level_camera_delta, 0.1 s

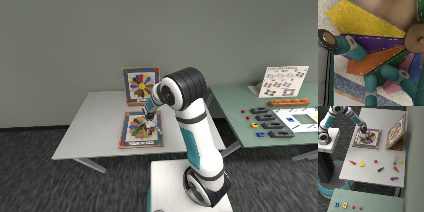R -70 772 429, -3 100 0, 22 1 98, 32, tips 0 -24 133, 104 -33 137, 13 18 133, -15 20 133, -104 -34 137. Base. Camera 797, 0 75 66, 100 0 0

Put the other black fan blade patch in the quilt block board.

R500499500500500500507t500496500i500500500m502504500r497504500l500500500 B500500500
